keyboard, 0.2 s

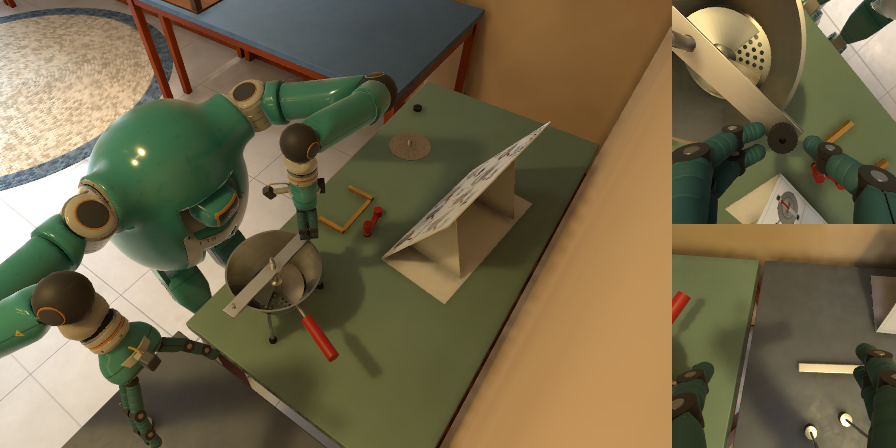R -260 718 240, 46 85 -24, -46 0 -89, 126, tips 0 -75 146, 12 74 147, -12 74 147. L -81 791 635, -1 100 0, -11 0 99, 34, tips 0 27 145, 12 -25 147, -12 -25 147. Base. Camera 967, -2 78 62, 100 2 0

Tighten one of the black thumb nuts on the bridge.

L> w1 q23 z3 index 0 1 0 middle 0 1 0
